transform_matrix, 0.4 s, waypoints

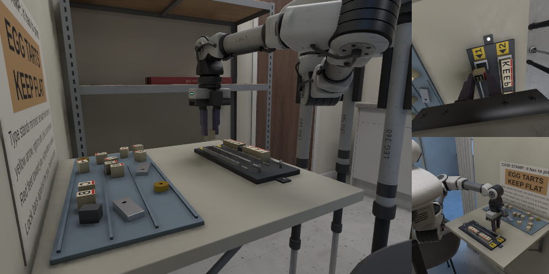R 581 -95 73, 1 0 -100, -100 -1 -1, 25. Base. Camera 913 515 194, -45 -87 -20, -88 47 -2
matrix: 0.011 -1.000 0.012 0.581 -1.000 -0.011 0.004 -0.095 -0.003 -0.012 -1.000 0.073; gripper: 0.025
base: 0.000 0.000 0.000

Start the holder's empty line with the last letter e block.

matrix: -0.001 -1.000 0.008 0.577 -1.000 0.001 0.002 -0.098 -0.002 -0.008 -1.000 0.068; gripper: 0.017
